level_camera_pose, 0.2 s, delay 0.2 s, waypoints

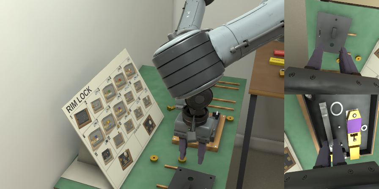R 152 781 1076, 1 100 -1, 95 -1 -32, 11. L 127 694 813, 0 100 0, -93 0 38, 40. Base. Camera 826, -1 52 86, 100 2 0
R538695519501600499595499468011 L532673453500600500407500538040 B500500500

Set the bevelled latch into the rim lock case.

R538698519500600499595499468000 L532673453500600500407500537040
